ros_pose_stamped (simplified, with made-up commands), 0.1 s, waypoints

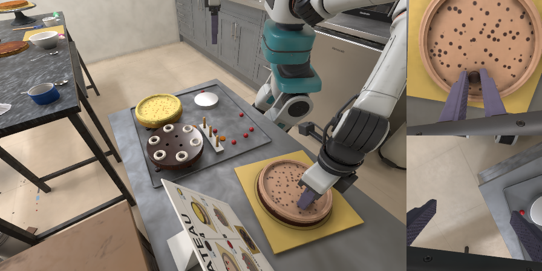R 372 -15 218, 0 0 -100, 0 100 0, 128. L 102 733 52, 0 0 -100, -77 -64 0, 20. Base. Camera 332 985 545, 9 -70 -71, -100 -8 -5
right_pose: {position: {x: 0.3725, y: -0.0153, z: 0.2180}, orientation: {x: 0.000, y: -1.000, z: 0.000, w: 0.000}}
right_gripper: {position: 0.1280}
left_pose: {position: {x: 0.1024, y: 0.7328, z: 0.0522}, orientation: {x: 0.906, y: -0.424, z: 0.002, w: 0.001}}
left_gripper: {position: 0.0205}
base: {forward: 0.0000, left: 0.0000, turn_left: 0.000}

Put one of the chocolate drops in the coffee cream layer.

right_pose: {position: {x: 0.3722, y: -0.0150, z: 0.2179}, orientation: {x: 0.000, y: -1.000, z: 0.000, w: 0.000}}
left_pose: {position: {x: 0.1024, y: 0.7328, z: 0.0525}, orientation: {x: 0.907, y: -0.420, z: 0.000, w: 0.005}}
left_gripper: {position: 0.0344}
base: {forward: -0.0001, left: -0.0001, turn_left: 0.000}
